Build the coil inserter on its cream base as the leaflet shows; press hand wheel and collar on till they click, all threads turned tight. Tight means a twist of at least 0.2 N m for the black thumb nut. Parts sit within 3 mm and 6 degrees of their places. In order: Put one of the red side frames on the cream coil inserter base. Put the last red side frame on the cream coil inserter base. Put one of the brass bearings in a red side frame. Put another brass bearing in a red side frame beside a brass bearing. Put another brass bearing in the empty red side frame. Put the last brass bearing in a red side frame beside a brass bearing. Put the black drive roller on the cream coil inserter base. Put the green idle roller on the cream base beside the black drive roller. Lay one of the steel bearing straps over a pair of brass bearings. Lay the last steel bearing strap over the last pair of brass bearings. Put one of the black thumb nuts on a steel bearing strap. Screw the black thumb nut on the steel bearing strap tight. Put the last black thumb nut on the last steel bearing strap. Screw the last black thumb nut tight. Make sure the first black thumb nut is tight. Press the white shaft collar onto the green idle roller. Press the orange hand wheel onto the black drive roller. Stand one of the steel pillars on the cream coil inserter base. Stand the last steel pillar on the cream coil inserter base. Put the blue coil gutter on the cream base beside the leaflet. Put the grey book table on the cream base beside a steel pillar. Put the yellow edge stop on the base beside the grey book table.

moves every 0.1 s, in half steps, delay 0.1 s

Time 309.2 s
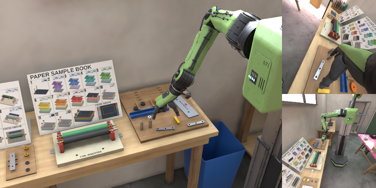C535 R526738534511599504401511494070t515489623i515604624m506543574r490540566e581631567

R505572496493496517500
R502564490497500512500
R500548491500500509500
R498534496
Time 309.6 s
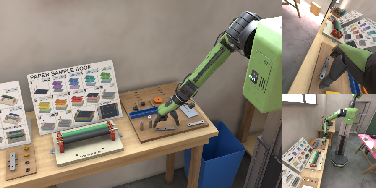C535 R527752533501600500400501492070t515489623i515604624m506543574r490540566e598650558

R500518500
hold
R501502502
hold
Rt501500500
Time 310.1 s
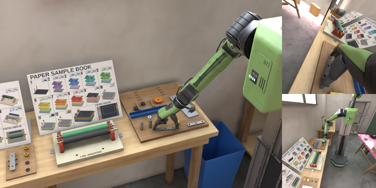C535 R527755533499600500400499491070t515489623i515604624m506543574r490540566e601656554

R500502500500500500500
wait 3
Rt500501500
Rt500510502i500490502
hold
Ri500491501
R498502501t500507501i500493501
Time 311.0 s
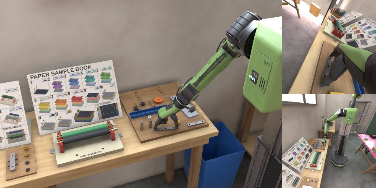C535 R527755533499600500400499491062t515493624i515598625m506543574r490540566e601655554

Ri500498500
Rt500504501i500495501
Rt500509502i500491502m500500498r500500498
Rt500512502i500488502m500500497r500500497
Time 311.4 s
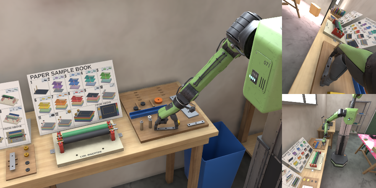C535 R527755533499600500400499491061t515494624i515597625m506543574r490540566e600655555

Rm500500497r500500497
Ri501489501m500500497r500500497
Rm500500497r500500497
Rm500500497r500500497
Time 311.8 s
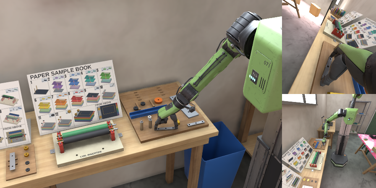C535 R527755533499600500400499491060t515495624i515596625m506544570r490540562e600655555

hold
R500502500m500500497r500501497
R500498500
R501484502497500499500m500500497r500501498
R499462503497498495500
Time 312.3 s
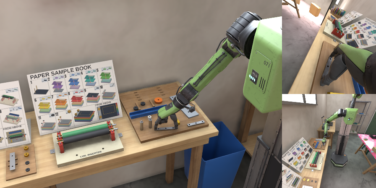C535 R527755533500600500400500492059t515495624i515595625m506544566r490541558e600655555

R494440501498496492500m500501498r500501498
R490422498502500486500
R483422497506512484500
R479430497508532489500
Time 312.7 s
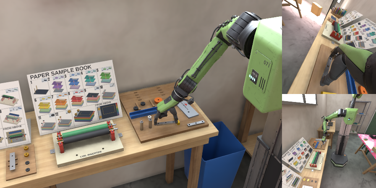C535 R526744534506600499401505491060t515495624i515595625m506544564r490542556e591641564

R475444499508548498500e439454512
R472454502505556506500e468486502
R469466504501560515500
R463476507501560520500
